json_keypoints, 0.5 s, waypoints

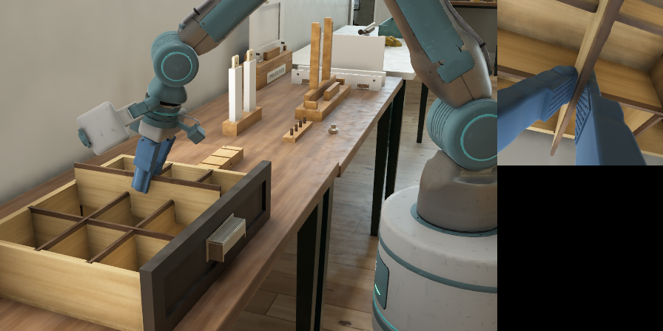R 616 86 919, 30 -7 -95, 24 97 0, 5. Base. Camera 278 1040 1328, 14 -93 -35, -99 -15 0
{"arm": {"points": [579.6, 94.9, 1032.5, 613.0, 74.2, 918.5, 619.0, 98.5, 918.5]}, "base": [0.0, 0.0, 0.000]}

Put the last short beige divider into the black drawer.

{"arm": {"points": [578.6, 94.7, 993.4, 612.4, 76.2, 879.3, 617.2, 95.7, 879.4]}, "base": [0.0, -0.1, -0.001]}
